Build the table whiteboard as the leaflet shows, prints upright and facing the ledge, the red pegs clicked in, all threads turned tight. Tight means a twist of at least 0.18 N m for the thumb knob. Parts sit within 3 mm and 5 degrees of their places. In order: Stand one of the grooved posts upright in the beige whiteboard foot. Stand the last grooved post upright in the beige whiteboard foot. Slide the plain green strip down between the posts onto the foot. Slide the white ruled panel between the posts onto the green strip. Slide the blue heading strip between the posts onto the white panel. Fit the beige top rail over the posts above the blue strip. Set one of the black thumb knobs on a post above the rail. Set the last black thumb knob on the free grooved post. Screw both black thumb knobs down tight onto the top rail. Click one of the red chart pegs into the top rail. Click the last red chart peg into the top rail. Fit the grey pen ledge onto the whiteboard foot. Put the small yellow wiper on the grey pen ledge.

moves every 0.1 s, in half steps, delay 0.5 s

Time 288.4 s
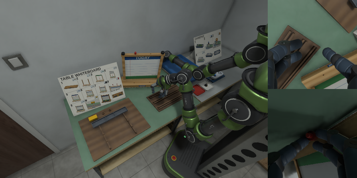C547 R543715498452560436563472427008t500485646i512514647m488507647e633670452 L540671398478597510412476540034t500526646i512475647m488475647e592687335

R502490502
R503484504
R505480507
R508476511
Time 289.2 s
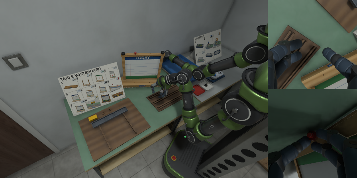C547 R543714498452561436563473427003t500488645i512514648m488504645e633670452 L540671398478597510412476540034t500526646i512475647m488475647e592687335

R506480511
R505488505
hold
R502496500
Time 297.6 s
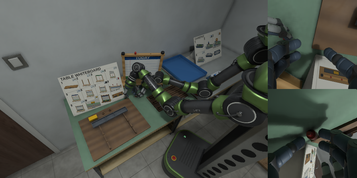C547 R507714433436560452536469412023t500478645i512518646m488517646e632681418 L494700421499600500422499438037t500528646i512473647m488473647e561666367

R573478477468528503500
R573480473464530504500
R565480479464532504500 L507500503
R558482484462532504500 L512504508
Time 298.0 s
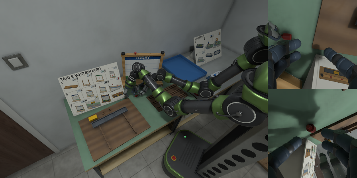C547 R512710436435560453535468412033t500473646i512524646m488524646e635682418 L494700422499600500422499438037t500528646i512473647m488473647e561666367

R550482494462534504500 L521508515
R541484501462532502500 L530514521500498500500
R534484508464532502500 L537516526
R527484514464532502500 L540518530
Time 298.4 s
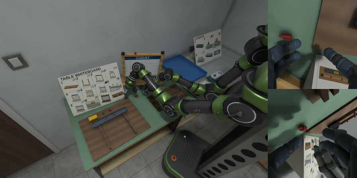C547 R523705434427551454523455414034t500474646i512525646m488525647e647686415 L494700421499600500422499438037t500528646i512473647m488473647e561666367

R524484520462532500500 L540518530
R522484523462532500500 L535518528
R522484525462532500500 L530514523502498498500
R522484525462532500500 L521510517
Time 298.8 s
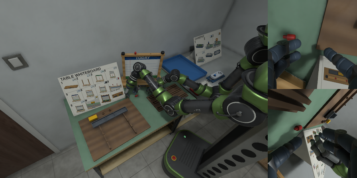C547 R532702433418540459508437423034t500474646i512525646m488525647e657688411 L497701424499600500422499438037t500528646i512473647m488473647e562666368

R524484524461532499500 L514504510
R528484522461532499500 L507502503500500500500
R534488519461532497500
R537488516461530497500
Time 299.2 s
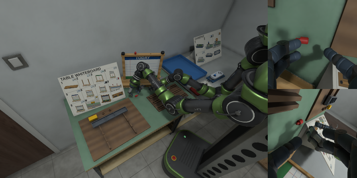C547 R536699436411531468495422438034t500474646i512525646m488525647e662688410 L503705429499600500422499437037t500528646i512473647m488473647e565666370

R537488514461530497500 L502498498
R539490514461530497500
R537492514461530495500
R537494514461528495500
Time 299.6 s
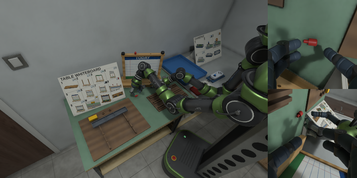C547 R539697441406526479485410459034t500474646i512525646m488525647e664688408 L506706431500600500423500436037t500528646i512473647m488473647e566666371

R535496516459528495500
R531496517461528495500
R525496516467524496500
R518498511475518496500
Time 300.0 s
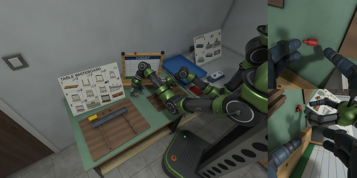C547 R545695444403524490478404484034t500474646i512525646m488525647e668689407 L506706431500600500423500436037t500528646i512473647m488473647e566666371

R511498506484510499500
hold
hold
hold
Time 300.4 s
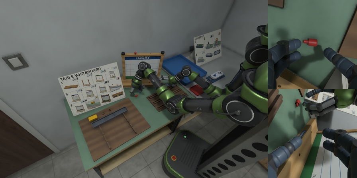C547 R551694447403526500474404511034t500474646i512525646m488525647e671688405 L506706431500600500423500436037t500528646i512473647m488473647e566666371

hold
hold
hold
hold
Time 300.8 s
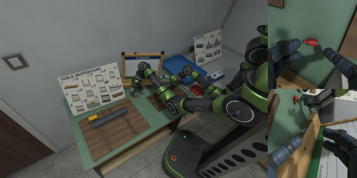C547 R553694449404528505474406524034t500474646i512525646m488525647e671688405 L506706431500600500423500436037t500528646i512473647m488473647e566666371

R500500498
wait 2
R502498498
hold
Lt500499500i500501500m500501500
L500506498502502500500t500496499i500504499m500503499
L500516498504504497500t500499500i500501500m500501500
L500530498503508495500t500496499i500503499m500503499
L500536498505508495500t500501500i500500501m500500501
L499536496503506495500
L499530496i500499500m500499500
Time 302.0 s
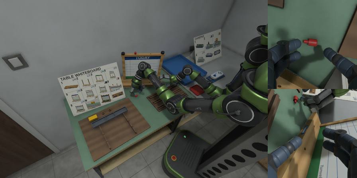C547 R553694449404528505474406524034t500474646i512525646m488525647e671688405 L506706431500600500423500436037t500528646i512473647m488474647e566666371

L500522498
L500516498
hold
hold
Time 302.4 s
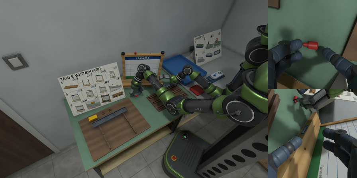C547 R553694449404528505474406524034t500474646i512525646m488525647e671688405 L506711431502600502420503440033t500525645i512475647m488475647e566666370

hold
Lt500496500i500504500m500504500
L502500498500502500500
Li500504500m500504500
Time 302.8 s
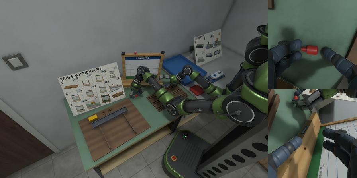C547 R553694449404528505474406524034t500474646i512525646m488525647e671688405 L506715431504600502420504440034t500526645i512475646m488475646e566667369

Lt500496500i500504500m500504500
Li500504500m500504500
Lt500496500i500504500m500504500
Lt500496500i500504500m500504500
Li500504500m500504500
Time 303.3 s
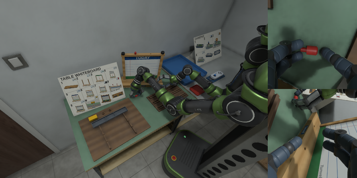C547 R553694449404528505474406524034t500474646i512525646m488525647e671688405 L505715431503600502420504440028t500524645i512478646m488478646e566667369

Lt500496500i500504500m500504500
Lt500496500i500504500m500504500
Lt500501500i500505500m500505500
Lt500499500i500501500m500501500
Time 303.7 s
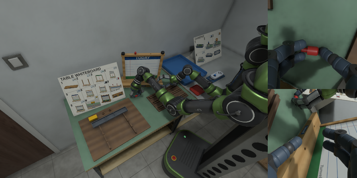C547 R553694449404528505474406524034t500474646i512525646m488525647e671688405 L506715431503600502419504441021t500520645i512482646m488482646e566667369

Lt500496499i500502499m500502499
Lt500492497i500504498m500504498
hold
Li500506498m500506498
L500496500
